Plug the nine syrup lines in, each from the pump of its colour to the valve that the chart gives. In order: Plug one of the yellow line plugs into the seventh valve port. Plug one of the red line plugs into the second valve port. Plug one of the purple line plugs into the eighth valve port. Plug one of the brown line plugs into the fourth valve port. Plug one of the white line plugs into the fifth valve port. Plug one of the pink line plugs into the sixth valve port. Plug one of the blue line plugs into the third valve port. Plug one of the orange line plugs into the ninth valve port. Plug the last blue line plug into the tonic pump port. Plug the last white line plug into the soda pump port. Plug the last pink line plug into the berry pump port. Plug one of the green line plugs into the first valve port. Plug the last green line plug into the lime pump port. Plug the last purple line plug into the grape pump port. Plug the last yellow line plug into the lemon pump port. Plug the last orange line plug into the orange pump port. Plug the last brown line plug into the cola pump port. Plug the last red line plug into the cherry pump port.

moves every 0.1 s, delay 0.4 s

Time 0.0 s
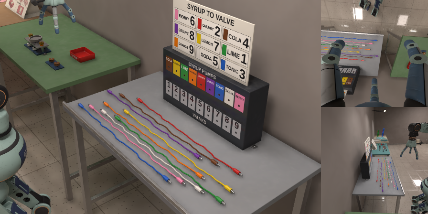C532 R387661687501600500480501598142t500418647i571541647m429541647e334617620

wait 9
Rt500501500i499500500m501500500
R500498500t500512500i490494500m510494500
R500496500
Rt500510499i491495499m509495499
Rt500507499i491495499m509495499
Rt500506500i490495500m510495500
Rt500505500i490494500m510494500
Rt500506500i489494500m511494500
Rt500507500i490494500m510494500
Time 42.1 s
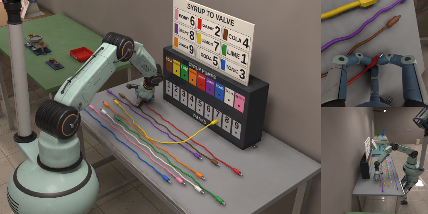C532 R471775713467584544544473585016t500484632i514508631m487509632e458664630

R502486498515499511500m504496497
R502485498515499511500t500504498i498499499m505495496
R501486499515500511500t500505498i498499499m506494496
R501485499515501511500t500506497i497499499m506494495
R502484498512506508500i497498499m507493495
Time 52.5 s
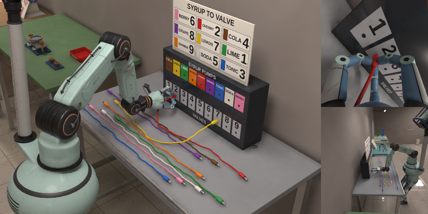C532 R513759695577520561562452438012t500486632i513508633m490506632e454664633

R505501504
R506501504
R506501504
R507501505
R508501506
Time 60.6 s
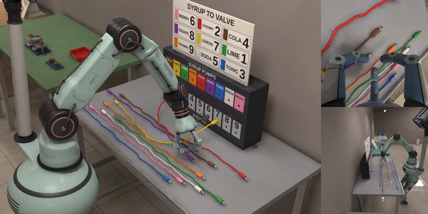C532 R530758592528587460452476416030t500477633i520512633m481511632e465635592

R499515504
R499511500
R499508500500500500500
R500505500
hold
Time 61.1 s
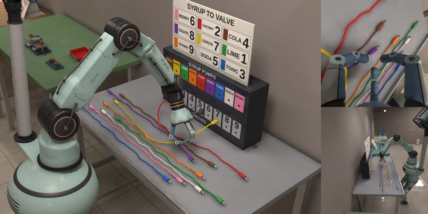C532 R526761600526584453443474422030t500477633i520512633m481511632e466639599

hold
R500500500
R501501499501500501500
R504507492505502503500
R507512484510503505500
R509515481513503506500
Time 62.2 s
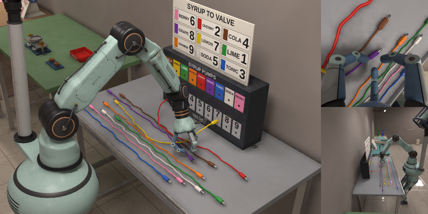C532 R529769594517592465442481421030t500477633i520512633m481511632e472641592

hold
hold
hold
R500502500
R500504500
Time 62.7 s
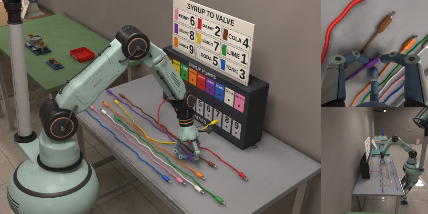C532 R530773592515594470442483420030t500477633i520512633m481511632e475643591

R500506500
R500506500
R500505500
R500500500t500499501
hold
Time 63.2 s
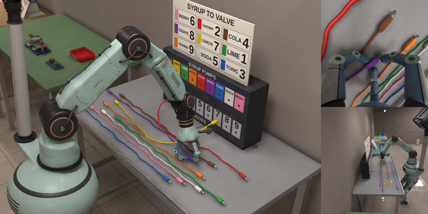C532 R530775592515594470442484421029t500478632i520512633m481511632e475644591

Rt500498501
hold
hold
hold
Rt500504501i496497500m504498501
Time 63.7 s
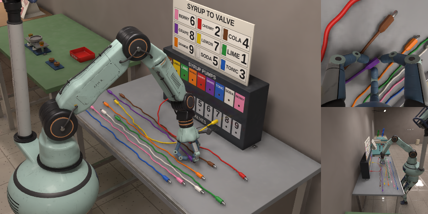C532 R530775592515594470442484420029t500478632i520512633m481511632e475644591

R500501500
Rt500504500i496497500m504498500
Rt500504500i495498500m505497500
Rt500504500i495498500m505497500
Rt500504500i498499500
Rt500500499m501499499
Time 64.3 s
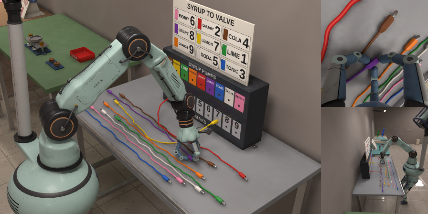C532 R530775592515594470442484420022t500481633i517509633m484509633e475644591

Rt500503498i496498498m504497497
Rt500505497i493496497m506496496
Rm506496496
Ri494497497
R499502500
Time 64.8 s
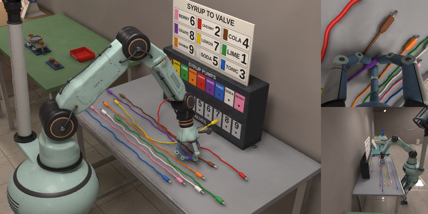C532 R530775592515594470442484421017t500483633i515508632m487508633e475644591

Rm506495496
R500502500
R500503500
hold
hold
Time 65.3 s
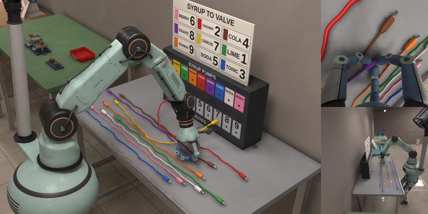C532 R530775592515594470442484421014t500484633i512507631m488508633e475644591

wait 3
R500497500t500506496i493496497m508494494
R500491499t500507496i492496496m509493493
R502487496t500506496i494496497m508494494
R504486491t500505497i496497498m507494495
R509491482
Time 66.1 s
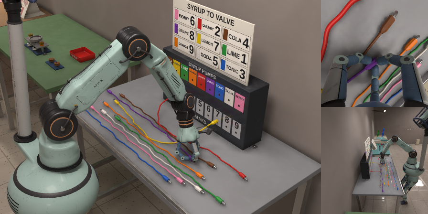C532 R530774592515594470442483420014t500484633i512507631m488508633e475644591

R513497475i496498498
R515499472
R515499472499499499500
R515499472
R515500472
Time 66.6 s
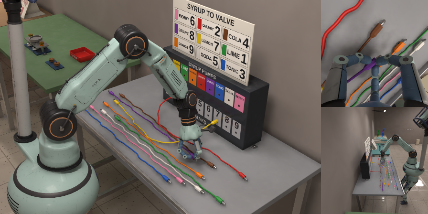C532 R534769585514594470442483420013t500484633i511506631m488508633e475641586

R515500472500499500500
R514500472
R514499471
R515499472499499500500
R515499472
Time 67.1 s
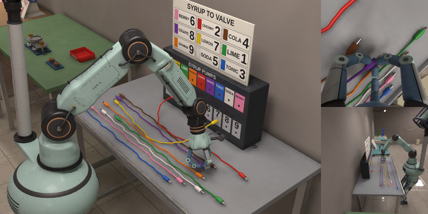C532 R542769570515594470443483420013t500484633i511506631m488508633e478642578

R515500472
R513502475
R511504479
R507507487
R502509494
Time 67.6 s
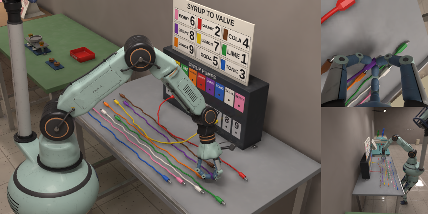C532 R550769554515594469444483419013t500484633i511506631m488508633e482645570

R500510499
R500510500
R501506501500499499500
hold
R500499500500500500500
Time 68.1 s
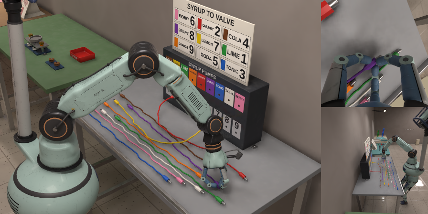C532 R553773548515594469444483419013t500484633i511506631m488508633e485649567

hold
R500500500
Rt500504497i497498498m505496496
Rt500501499i499499499m502499499
Rt500499500i501501500m499501500
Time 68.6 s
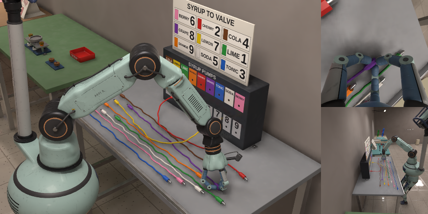C532 R553774548516594469444483419013t500484633i511506631m488508633e486650567

Rt500497500i503502500m497502500
Rt500495500i505503500m495502500
Rt500494500i507504501m492503500
Rt500496500m494502500
hold
Ri502501501
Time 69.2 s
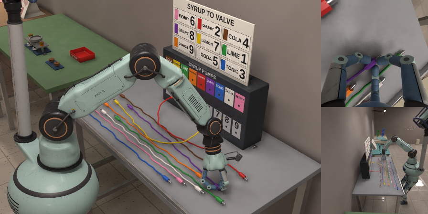C532 R553774548516594469444483419019t500481633i513508631m486510633e486650567

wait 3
Rm500499499
hold
hold
R500496500
R500492500
R500488500
R499483500499500500500
R498473503495500498500
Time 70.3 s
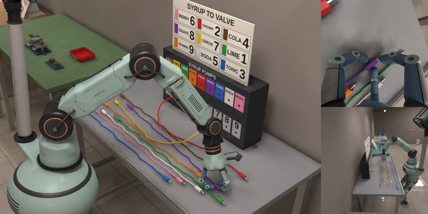C532 R553774548516594469444483419029t500477633i519511632m480511632e486649567

R496465507491500495500
R492474514489500495500
R490490519489501496500
R493502516492501496500
R497508509495500497500
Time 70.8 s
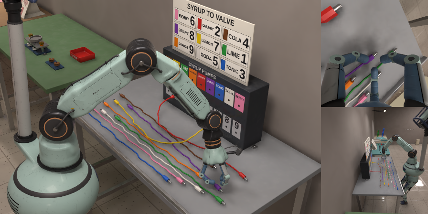C532 R553763549518592465444480420029t500477633i519511632m480511632e480642569

R498510503
R499508501499500500500
hold
hold
R500500500
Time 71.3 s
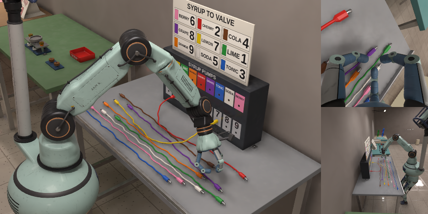C532 R550760555525584452442473423029t500477633i519511632m480511632e478642576

hold
R500501500
R501505497500499500500
R503510493
R504512492500499500500
R504512492500498500500
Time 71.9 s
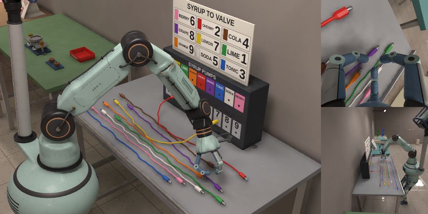C532 R549762555525584452442473423029t500477633i519511632m480511632e479643577

R503512492500498500500
R503512493500498500500
R503511494
R502509496
R501508498
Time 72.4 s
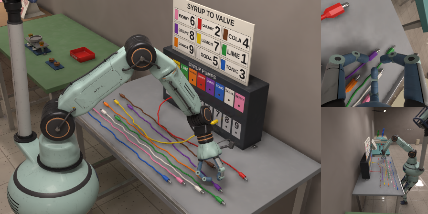C532 R551768551526584452444473422029t500477633i519511632m480511632e483646575

R501507499
R500505500
R500503500
R500502500
hold
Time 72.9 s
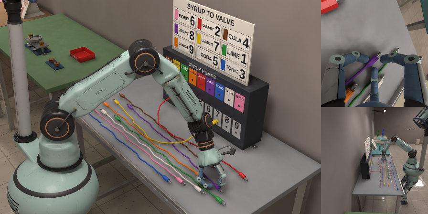C532 R552773549526584452445473421029t500477633i519511632m480511632e485650574

hold
R500500501t500505499i496498500m504498500
hold
Rt500505500i496498500m504498500
R500501500t500504500i496498500m504498500
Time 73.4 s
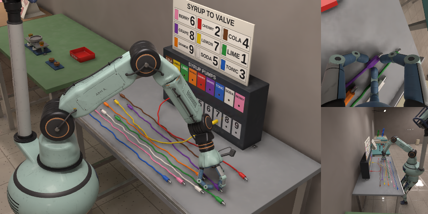C532 R552774549526584452445473421029t500477633i519511632m480511632e486650574

R500502500i496498500m504498500
R500503500t500504500i500500501m504498500
Rt500500499i499499499m501499499
R500504500500499500500t500501498i496497497m503498497
R500504500t500501498i494496497m503497497
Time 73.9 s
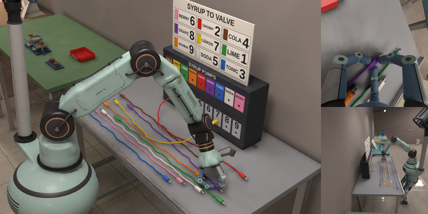C532 R552774550526584452445473421018t500483633i515509633m485509633e486651574

R500503500500500500500i495497498
hold
Rt500502499
Ri497499500
hold
